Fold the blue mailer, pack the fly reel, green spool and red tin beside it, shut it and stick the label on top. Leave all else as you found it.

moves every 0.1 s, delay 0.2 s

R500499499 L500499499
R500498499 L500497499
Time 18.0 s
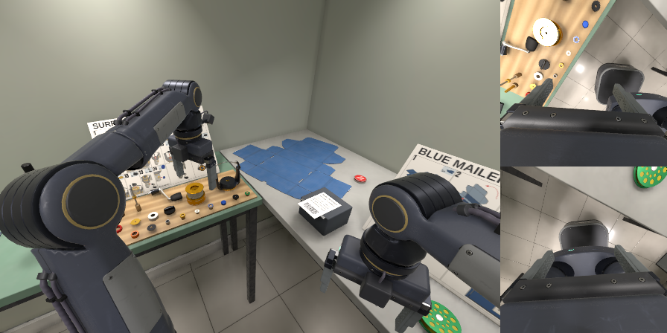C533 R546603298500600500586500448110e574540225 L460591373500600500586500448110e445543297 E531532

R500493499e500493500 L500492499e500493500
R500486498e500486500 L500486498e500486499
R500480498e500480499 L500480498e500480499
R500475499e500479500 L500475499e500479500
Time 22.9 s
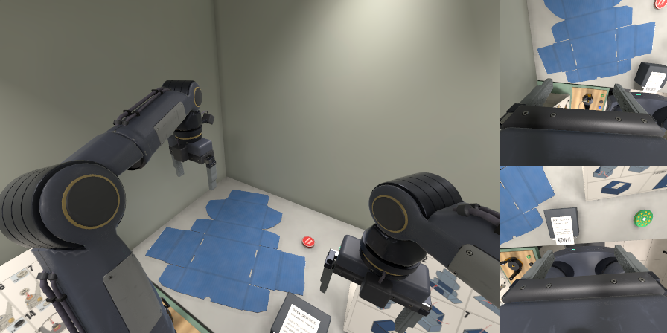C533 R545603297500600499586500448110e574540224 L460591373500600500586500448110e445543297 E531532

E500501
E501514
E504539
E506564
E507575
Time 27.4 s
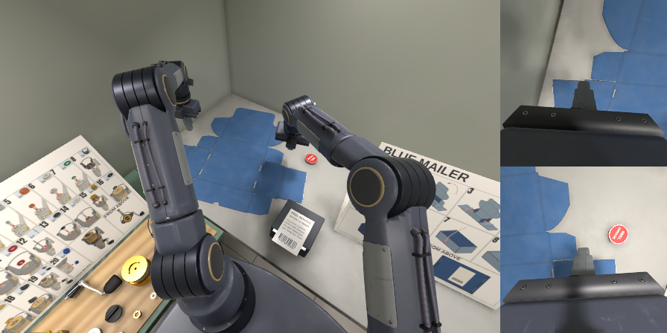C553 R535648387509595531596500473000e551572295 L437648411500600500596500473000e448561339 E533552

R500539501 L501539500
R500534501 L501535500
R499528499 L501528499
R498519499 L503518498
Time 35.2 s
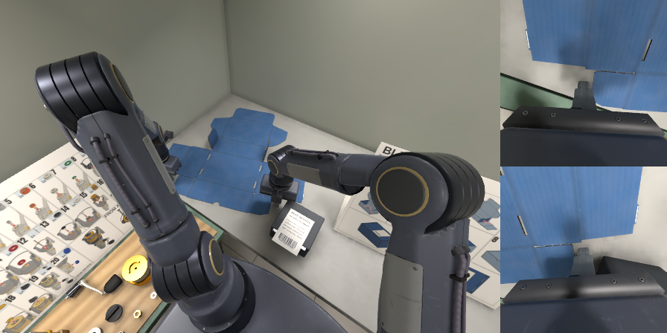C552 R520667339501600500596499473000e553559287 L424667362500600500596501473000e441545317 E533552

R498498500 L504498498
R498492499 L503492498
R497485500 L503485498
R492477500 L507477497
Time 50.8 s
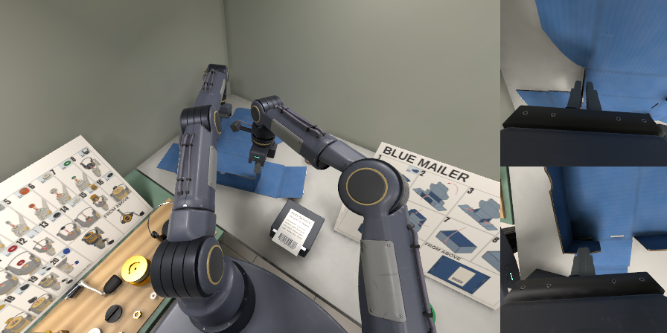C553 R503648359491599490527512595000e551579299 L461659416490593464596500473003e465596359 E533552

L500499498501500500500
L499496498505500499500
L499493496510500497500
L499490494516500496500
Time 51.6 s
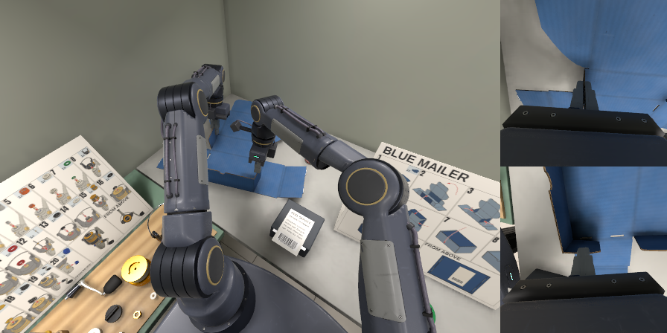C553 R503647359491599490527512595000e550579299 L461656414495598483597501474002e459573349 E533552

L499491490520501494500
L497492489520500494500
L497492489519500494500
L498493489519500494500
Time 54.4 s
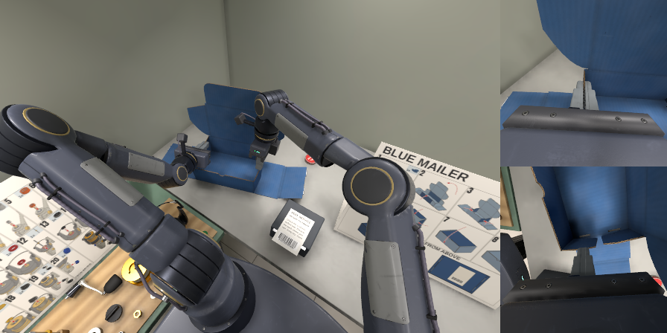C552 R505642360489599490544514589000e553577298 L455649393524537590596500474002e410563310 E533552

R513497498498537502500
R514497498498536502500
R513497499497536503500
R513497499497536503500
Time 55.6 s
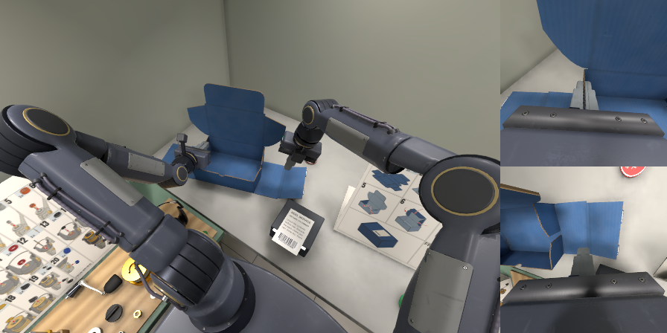C552 R528641359479598505595521477000e572562286 L455650393524537590596500474002e410563310 E533552

R531534495499499497500
R515533497
R505525499500500499500
R500513499
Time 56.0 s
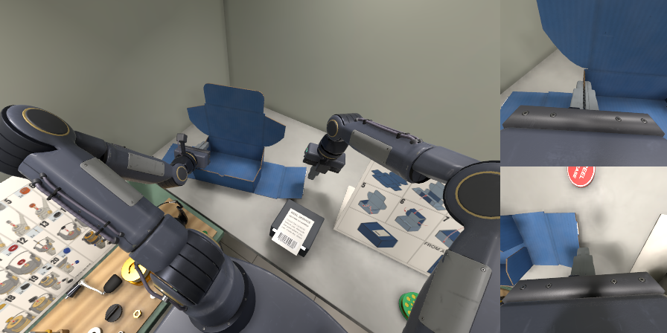C552 R548651356485599504595515473000e580564285 L455649393524537590596500474002e410563310 E533552

hold
hold
hold
hold
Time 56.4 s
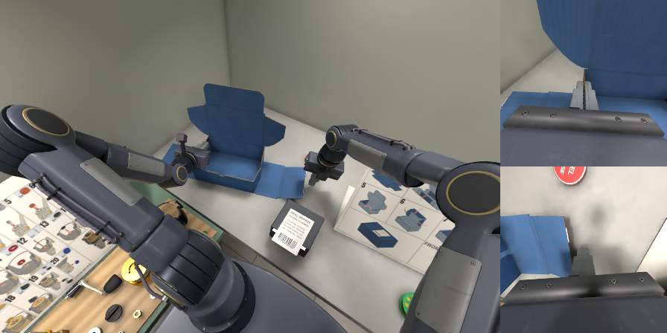C552 R551660356487599504595514474000e580567287 L455649393524537590596500474002e410563310 E533552

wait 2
R499498499
hold
R500499499
hold
L499505498504500498508
L499504498505500498500
L499504499506500498500
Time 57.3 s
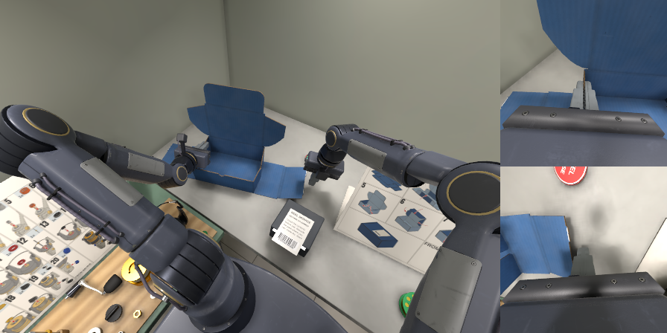C552 R551660356487599504595514474000e580566287 L455649393524537590596500474002e410563310 E533552

L500505499507500498500
L500505499508500497500
L499506498507500497508
hold
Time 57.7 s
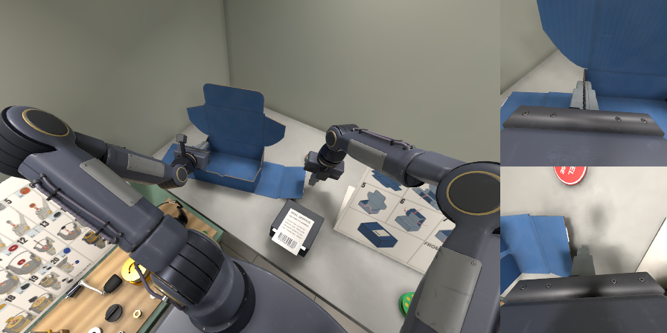C552 R551660356487599504595514474000e580567287 L455649393524534591596501474003e409564311 E533552

L499507496505500498500
L499507497504500498508
hold
hold
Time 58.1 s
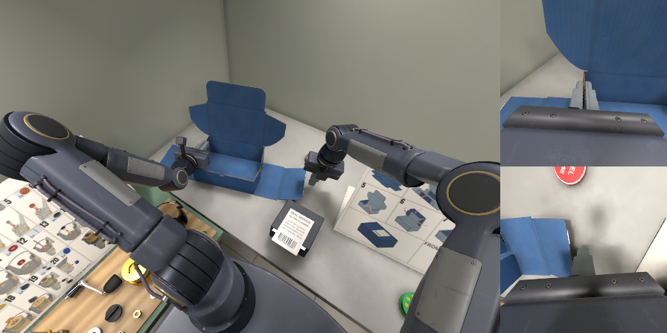C552 R551660356487599504595514474000e580566287 L455649394525530592596501474003e407567311 E533552

R500491499500500500520 L499507497502500499490
R498481499500500500526
R491470502502500498500
R482466505504500497500
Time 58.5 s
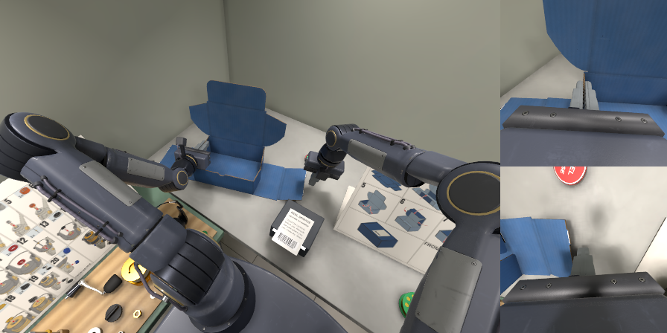C552 R551659356487599504595514474000e580566286 L455649394525529592596501474003e407567311 E533552

R468469510506501494500
R457477514508501492500
R447482516510501491500
R446485518510501491500
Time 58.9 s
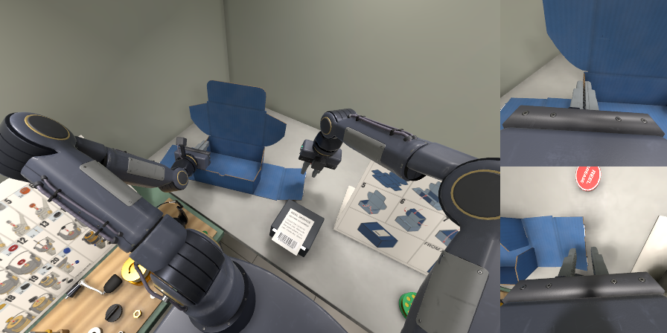C552 R546648357490599508596512474026e574560284 L455649394525529592596501474002e407567311 E533552

R448491520509501492500
R448498522509500493500
R458511521507500496500
R470521519505500498500
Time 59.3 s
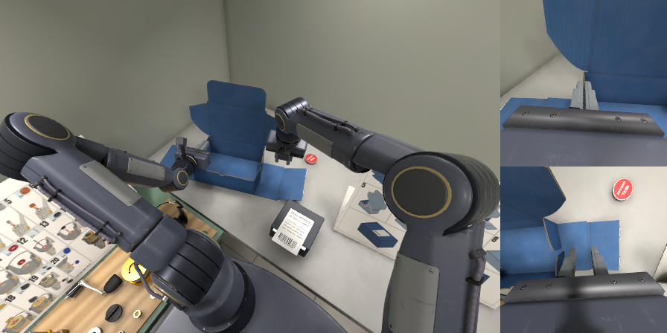C552 R521640366504597522596502473026e554559287 L455649394525529592597501474002e407567311 E533552

R485524513
R495521508502500500488e496516510
R501520505
R502520504500500500474
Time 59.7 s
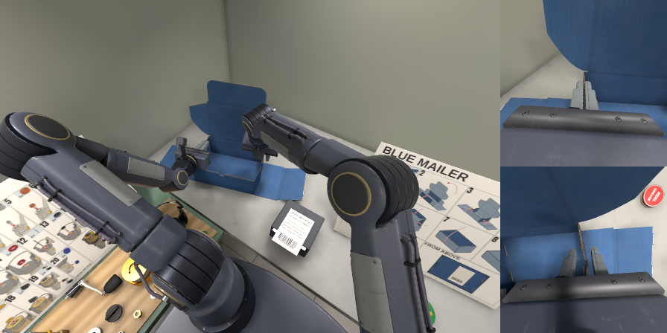C552 R508647374508595529596500473026e541568292 L456649394525529592597501474002e407567311 E533552

R501513502
hold
hold
L498507497502500498510
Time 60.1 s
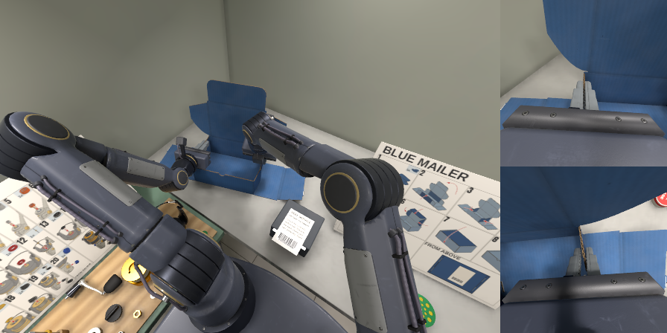C552 R508655376508595529596500473003e540572295 L456648394525529592597501474002e407567311 E533552

hold
L498507497502500499500
hold
R501500499501501500500
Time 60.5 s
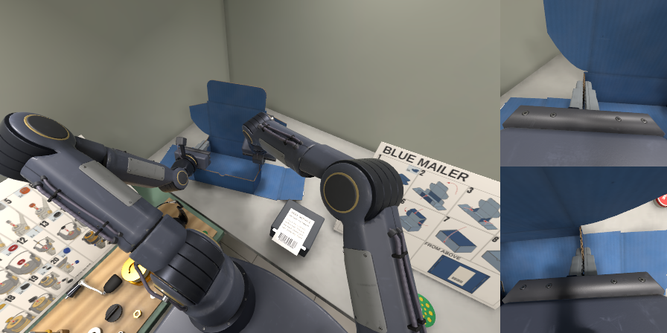C552 R508655376508595529596500474002e540572295 L456648394525529592597500474010e407567311 E533552

R501501498505501499500
R501502496508500498500
R501503496510500497500
R501503496509501497500 L499507496502500498488
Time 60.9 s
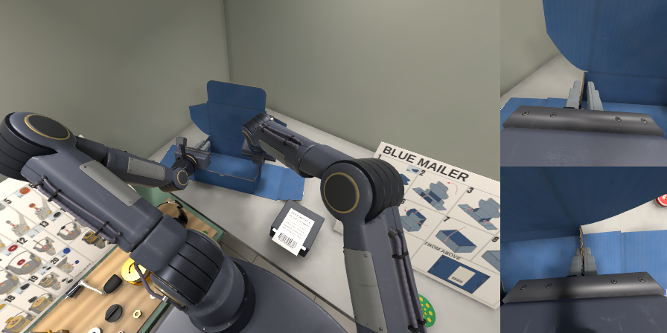C552 R508655376508595530596500473002e540571294 L456649394525529592597501474012e407567311 E533552

R501501497506501498500
hold
L499507496502500499500
R501500499500500500518
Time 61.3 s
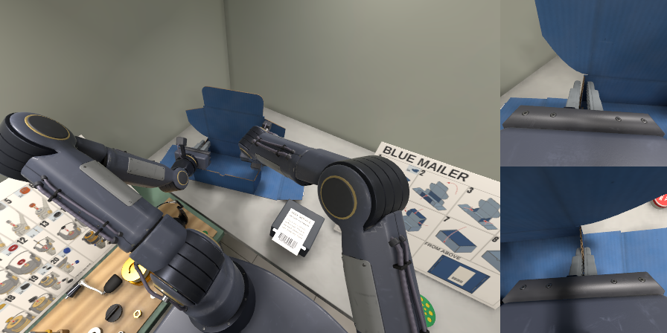C552 R508656374512590542596500474002e537566290 L456649394525529592597500474005e407567311 E533552

hold
hold
hold
R500499499
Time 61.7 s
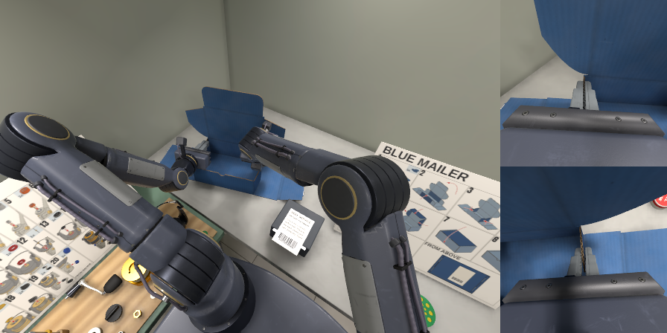C552 R508656374512590542597500474013e537566290 L456649394525529592596501474002e407567311 E533552

hold
R500497499
R499490497
R500480494500500500480
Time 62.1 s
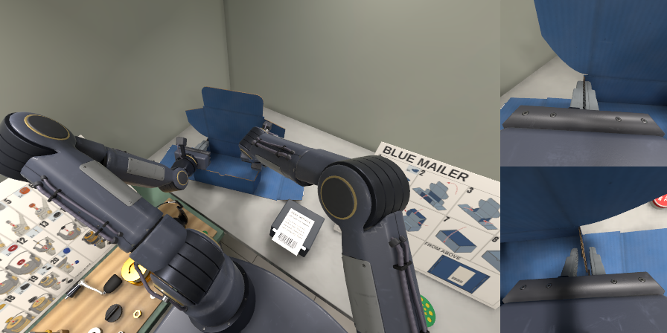C552 R508656374512590542596500474020e537566290 L456649394525529592596501474002e407567311 E533552

R506470487497500503500
R515465481493499506500
R530471476488498510500
R543482472484498513500
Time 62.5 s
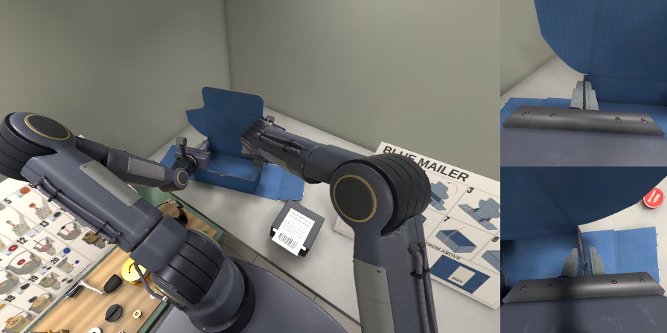C552 R509647371509591540596502474020e540562288 L456649394525529592596501474002e407567311 E533552

R553495472483498513500
R557503475484498510500
R558511478486499507500 L498507497
R554518482489500504500
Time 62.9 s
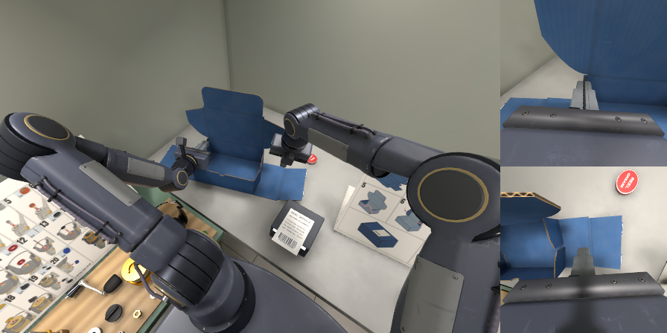C552 R525641362494597522596511475000e562556283 L455649394525529592596501473002e407567311 E533552

R543528487492500502500e530515503
R529535491495500501500
R514533495
R504525497499500500500
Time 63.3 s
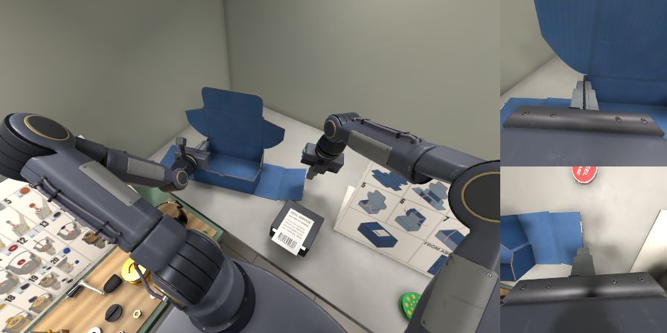C552 R548651354487599505595514474000e578560283 L455649394525529592596500473002e407567311 E533552

R500514499
hold
hold
R500499499
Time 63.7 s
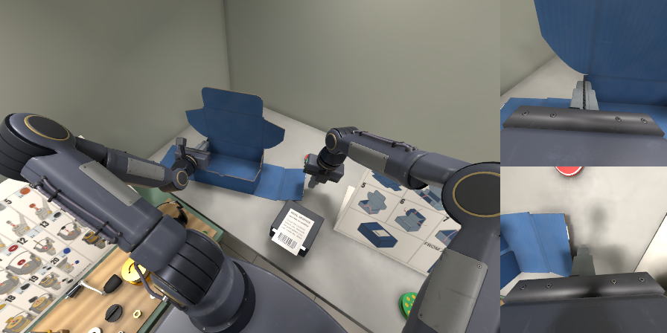C552 R550660353486599503595514473000e581565286 L455649394525529592596500474002e407567311 E533552

R500501499
R499508499
R497515500500500501500
R490513502502500505500
R482504505503500509520
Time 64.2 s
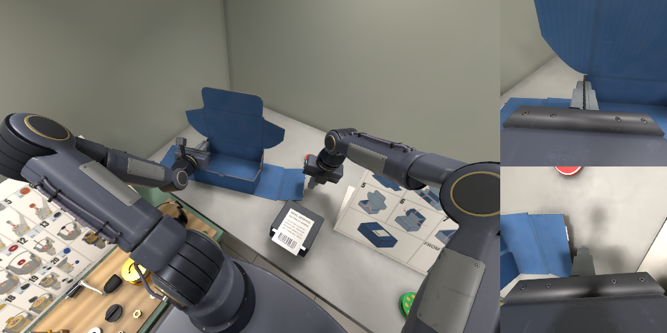C552 R550661353487599504595514473000e581566286 L455649394525529592596500474002e407567311 E533552

R479495505504500512500
R479489505504500513540
R481483503503499510500
R484479502501499505540
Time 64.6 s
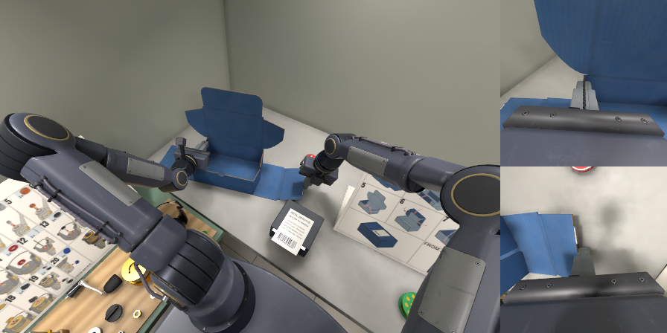C552 R544663355474596508593527474000e583569287 L455649394525529592597501474002e406567311 E533552

R490476501500500501540
R491472502500501501539
R487468503
R481468505501500500500
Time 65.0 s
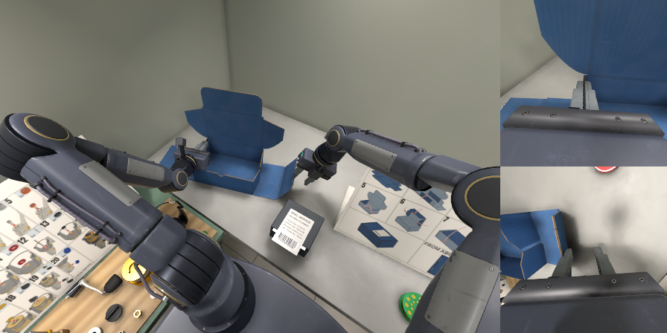C552 R539654356467594509591534475048e585567285 L455649394525529592597500474002e407567311 E533552

R470470508
R461475511
R455483513
R453492513
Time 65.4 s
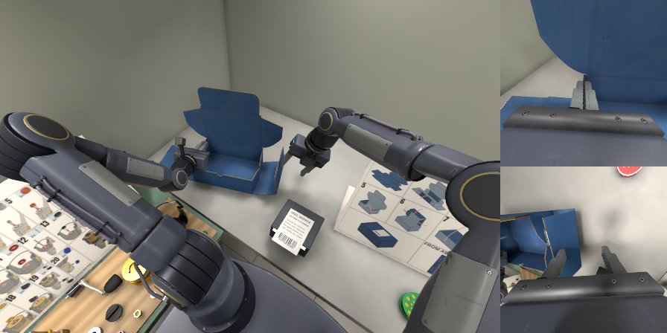C552 R529642359467594509591534475065e579563285 L455649393524530592597500475002e407567311 E533552

R453502512 L500506499
R456509511
R469516508501500502500
R482519505501500504500e497516510
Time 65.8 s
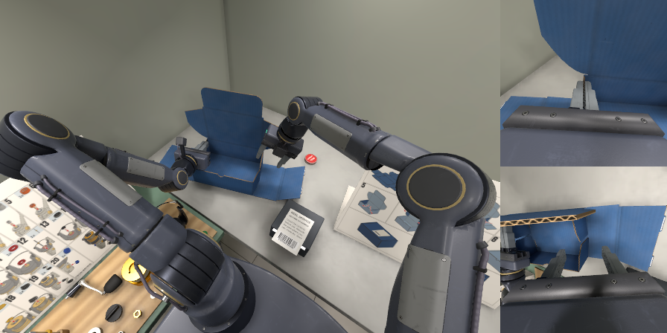C552 R510640365467594509591534475065e566566291 L455649393524530592597501474002e408566311 E533552

R487519503
R485517504502500500500
R488516504505500494500
R497516504508501488500
